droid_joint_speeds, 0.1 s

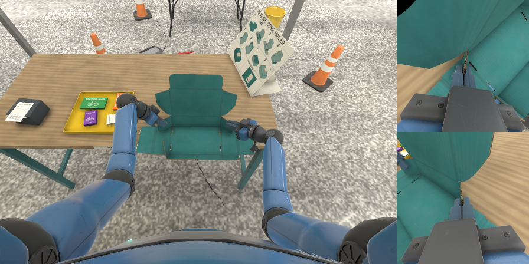R joints 10 9 81 58 -60 -72, 620 -147 862, 62 63 -47, 71 -71 -2, 6. L joints 6 26 71 29 -87 -56, 632 167 856, 20 -46 -87, -79 -59 14, 6. Torso joints 697. Base. Head 0 57. Camera 100 1 1609, 54 0 -84, 0 -100 0

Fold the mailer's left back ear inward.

[0.00, -0.02, -0.04, 0.13, 0.09, -0.21, 1.00, -0.46, -0.62, 0.95, -0.90, 0.57, 1.97, 1.00, 0.001, 0.000, 0.000, 0.00, 0.00, 0.00]
